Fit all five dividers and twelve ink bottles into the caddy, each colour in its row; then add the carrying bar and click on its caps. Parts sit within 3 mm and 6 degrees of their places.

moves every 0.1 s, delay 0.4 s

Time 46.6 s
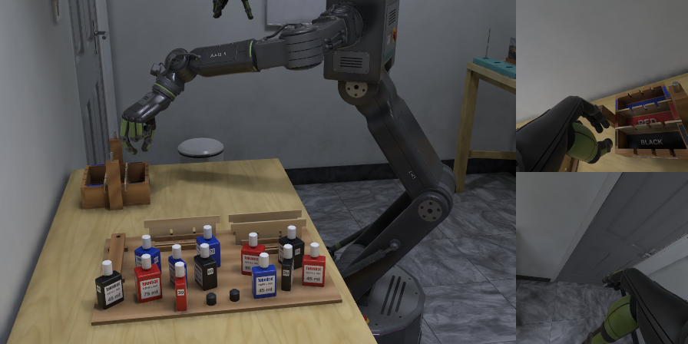C522 R482556726501600500407501537096t515488623i521606624m504606625r487607622l472604602e533520788 L431617581494600494580508559016t515468624i524438625m506438625r490460566l478461559e525555578

L545501473501485499500e531495496
L546500473500484499500e533496497
L546500473500484500500
L545501473500485500500
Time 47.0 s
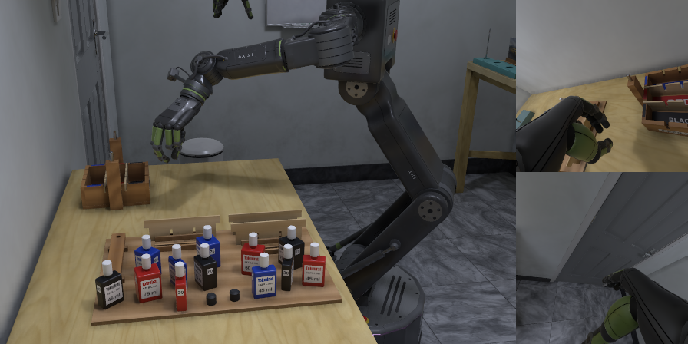C522 R482556726501600500407501537096t515488623i521606624m504606625r487607622l472604602e533520788 L451618569496600493564508576016t515468624i524438625m506438625r490460566l478461559e541554574

L545501473500485499500
L545500473501484499500
L545500473501484500500e529497504
L545500474500485500500e528499505
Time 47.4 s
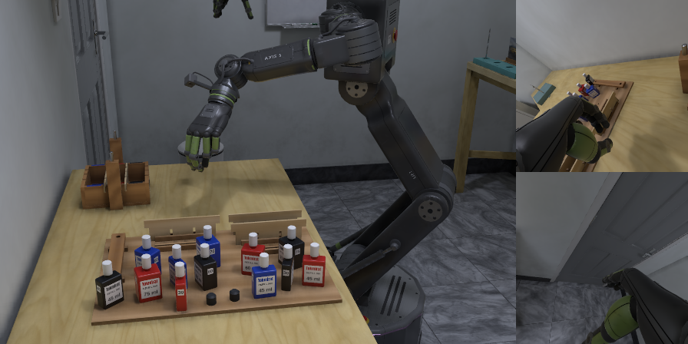C522 R482556726501600500407501537096t515488623i521606624m504606625r487607622l472604602e533520788 L471618557497600493544507590016t515468624i524438625m506438625r490460566l478461559e556552572

L545500474500485500500e527498506
L545501473500484500500e523497506
L544501473500484500500e520499506
L540500476500484500500e516501505
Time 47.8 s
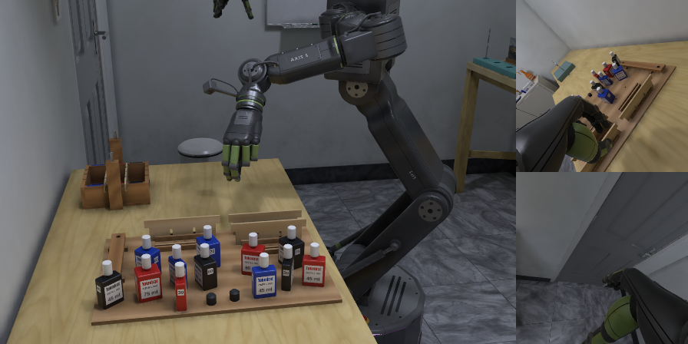C522 R482556726501600500407501537096t515488623i521606624m504606625r487607622l472604602e533520788 L490619545499600494521506597016t515468624i524438625m506438625r490460566l478461559e569549574

L532504481500486500500
L520513488500491500500
L510515495500495500500
L503507499
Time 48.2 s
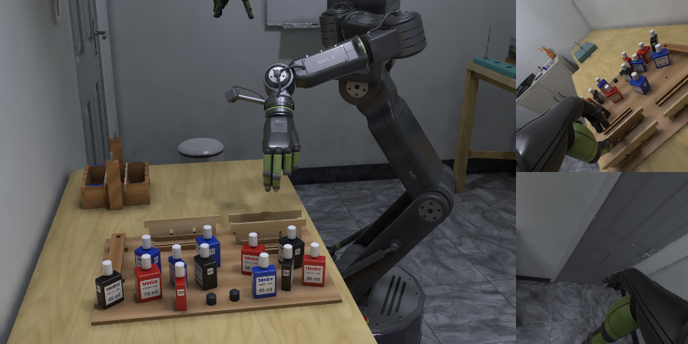C522 R482556726501600500407501537096t515488623i521606624m504606625r487607622l472604602e533520788 L510619533500600494498506600016t515468624i524438625m506438625r490460566l478461559e580548577

hold
hold
hold
hold
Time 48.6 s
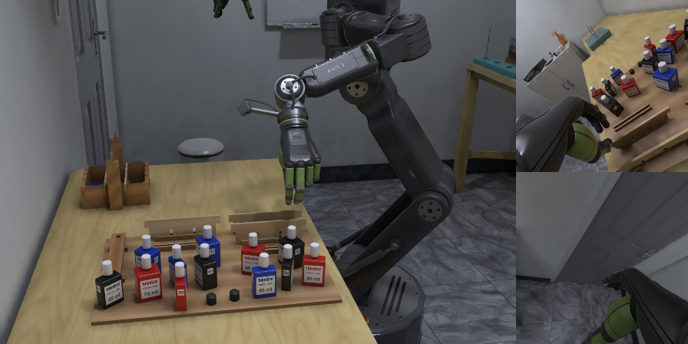C522 R482556725501600500407501537096t515488623i521606624m504606625r487607622l472604602e533520788 L518624528501600494485506599016t515468624i524438625m506438625r490460566l478461559e583550577

L500499501
L499500501
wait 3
L501508500
L502518499499500499500
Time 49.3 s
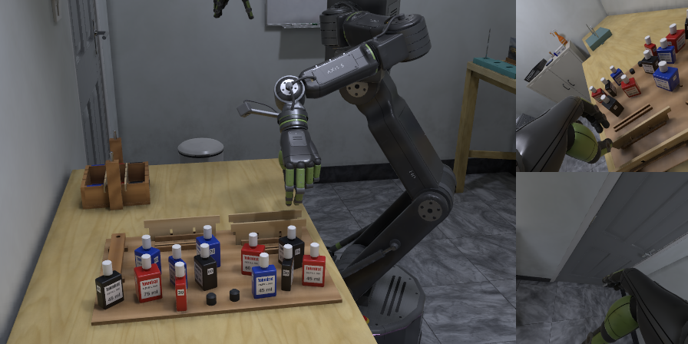C522 R482556726501600500407501537096t515488623i521606624m504606625r487607622l472604602e533520788 L517625528501600494485506599016t515468624i524438625m506438625r490460566l478461559e583550577

L501523500
L500525501
L500523501
L500519501
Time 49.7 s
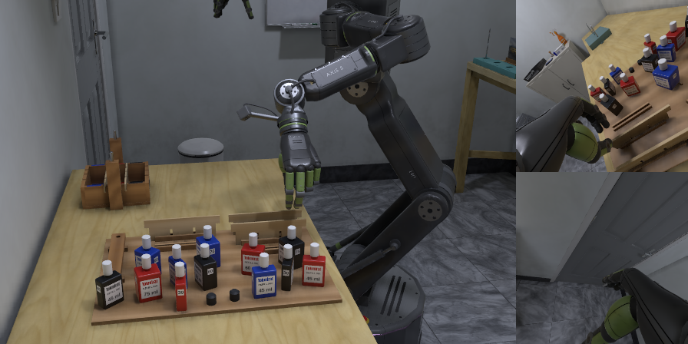C522 R482556726501600500407501537096t515488623i521606624m504606625r487607622l472604602e533520788 L518629528501600493485507599016t515468624i524438625m506438625r490460566l478461559e581551577

L501510500
L500503501
hold
hold
